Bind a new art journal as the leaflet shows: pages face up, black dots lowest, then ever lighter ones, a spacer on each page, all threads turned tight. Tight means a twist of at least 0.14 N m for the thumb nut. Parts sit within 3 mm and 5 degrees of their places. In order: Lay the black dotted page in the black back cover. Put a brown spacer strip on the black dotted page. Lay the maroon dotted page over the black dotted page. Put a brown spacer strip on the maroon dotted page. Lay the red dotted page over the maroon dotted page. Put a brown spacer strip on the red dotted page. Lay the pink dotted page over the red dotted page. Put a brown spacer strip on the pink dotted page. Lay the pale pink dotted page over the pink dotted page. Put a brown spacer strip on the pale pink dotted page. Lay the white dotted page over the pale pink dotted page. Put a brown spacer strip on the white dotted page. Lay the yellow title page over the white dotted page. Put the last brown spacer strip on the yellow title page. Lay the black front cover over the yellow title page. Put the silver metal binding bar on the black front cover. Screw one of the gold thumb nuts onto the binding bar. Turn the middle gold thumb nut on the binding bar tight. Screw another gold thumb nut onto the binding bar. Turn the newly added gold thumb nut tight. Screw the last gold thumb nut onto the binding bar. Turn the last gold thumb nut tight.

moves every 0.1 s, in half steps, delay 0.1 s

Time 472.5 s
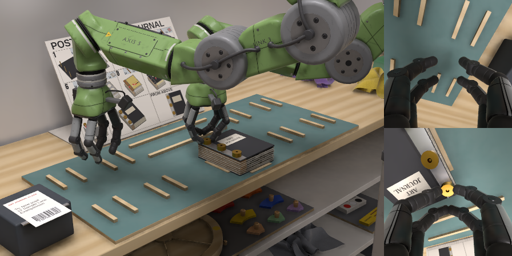C523 R504641578496599511404500471015t516485646i518515645m482505642r482495642e582588554 L447631533500600500451500413032t518524647i518476646m482476647r482524646e514570495

Ri498468482
R503500500500500500500t502523489i498468483
Ri498468483
Ri498468483
Ri498468482
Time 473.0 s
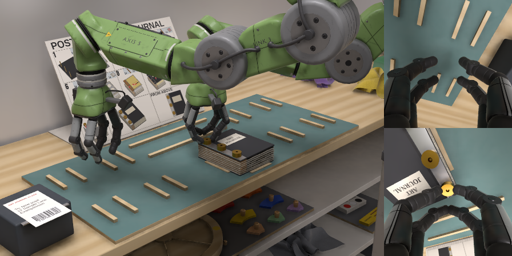C523 R504641578496599511404500471015t517485646i518515645m482505642r482495642e582588554 L447631533500600500451500413032t518524647i518476646m482476647r482524646e514570495

R503498500500500500500i498468482
Ri498468482
hold
Rr500520487
Rt501522489i500469483m500481488r500518488
Rt501511496i500484494m500492495r500508495
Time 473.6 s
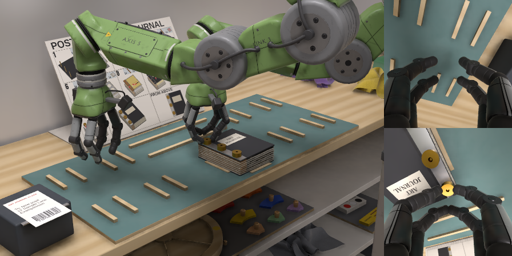C523 R504641578496599511405500470015t517485646i518515645m482505642r482495642e582588554 L447631533500600500451500413032t518524647i518476646m482476647r482524646e514570495

Rt500499500i500499500m500503500r500497500
Ri500501500m500504500r500496500
Rt500499500i500501500m500505501r500495501
Rt500498500i500502500
Rt500497500i500503500m500504501r500496501
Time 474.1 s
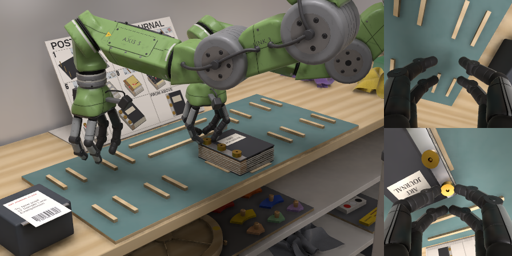C523 R504641578496599511404500470019t517483646i518517646m482509642r482492642e582588554 L447631533500600500451500413032t518524647i518476646m482476647r482524646e514570495

Rt500497499i500503499m500502500r500498500
Ri500501500r500499500
Rt500499500m500503501r500497501
Rt501500501i500500501m500506503r500493503
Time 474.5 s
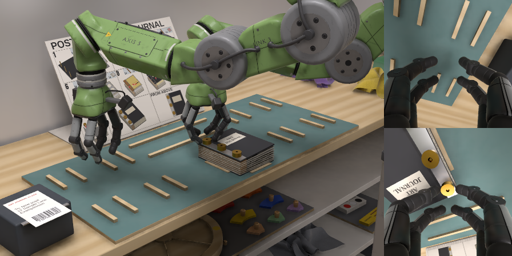C523 R504641578497599511404500471025t517480645i518520646m482512642r482489642e582588554 L447631533500600500451500413032t518524647i518476646m482476647r482524646e514570495

Rt501500501i500501500m500508503r500492503
Rt501499501r500493503
Ri500501500m500504501r500496501
Rm500501501r500499501
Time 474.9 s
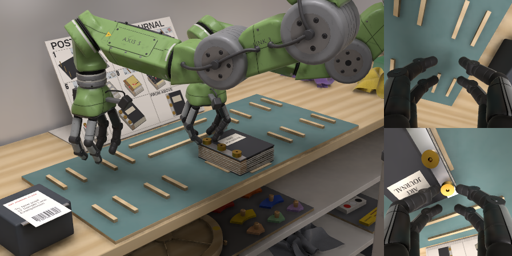C523 R504641578496599511404500471025t518480646i518520646m482519645r482481646e582588554 L447631533500600500451500413032t518524647i518476646m482476647r482524646e514570495

Ri500501500m500501500r500499500
R503496500500502500500t500492500i500507500m500507500r500493500
R504488498502504501500t500484500i500512500m500513500r500487500
R503476500499504502500t500482500i500516501m500516501r500484501
R503468500496502499500t500489500m500512501
